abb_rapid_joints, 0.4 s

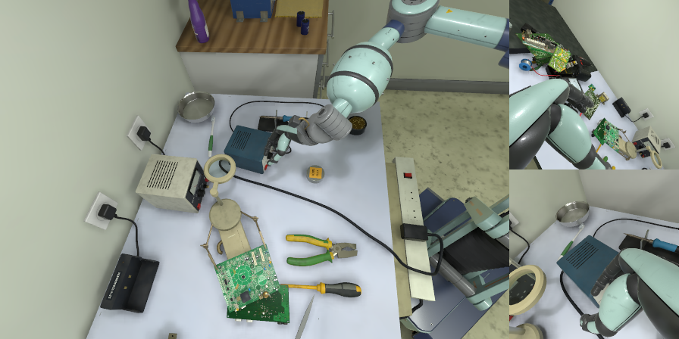R joints 61 84 -75 104 -138 72 -15, 522 -593 138, 70 -3 -71, -36 -88 -32, 18, tips 15 24 124, 15 70 125, 6 44 75, -10 41 66. L joints 48 36 -27 120 64 -66 98, 544 54 363, 1 -96 -29, -96 -9 28, 96, tips 15 12 123, 21 -106 124, 4 -106 125, -13 -107 122. Torso joints 356. Camera 717 -281 734, -20 -44 -87, -81 58 -10
T_ROB_R: MoveAbsJ [61.1,83.8,-75.1,104.1,-138.4,72.5,-15.4], vmax, fine, tool0;
T_ROB_R: g_MoveTo 17.8;
T_ROB_R: Set_thumb [15.1,23.8,124.1];
T_ROB_R: Set_index [15.1,69.6,125.5];
T_ROB_R: Set_middle [6.1,43.7,74.7];
T_ROB_R: Set_ring [-10.1,40.6,66.4];
T_ROB_L: MoveAbsJ [47.7,36.1,-27.5,119.9,64.4,-66.0,97.9], vmax, fine, tool0;
T_ROB_L: g_MoveTo 96.0;
T_ROB_L: Set_thumb [15.0,11.9,123.1];
T_ROB_L: Set_index [21.1,-105.6,124.2];
T_ROB_L: Set_middle [4.0,-106.2,125.3];
T_ROB_L: Set_ring [-12.6,-106.9,121.5];
Set_torso [355.6];

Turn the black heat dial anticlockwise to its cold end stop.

T_ROB_R: MoveAbsJ [57.0,87.5,-75.7,107.8,-136.7,69.2,3.6], vmax, fine, tool0;
T_ROB_R: Set_thumb [15.2,24.2,124.3];
T_ROB_R: Set_index [14.7,69.5,125.5];
T_ROB_R: Set_middle [6.1,43.5,75.1];
T_ROB_R: Set_ring [-10.1,40.6,66.5];
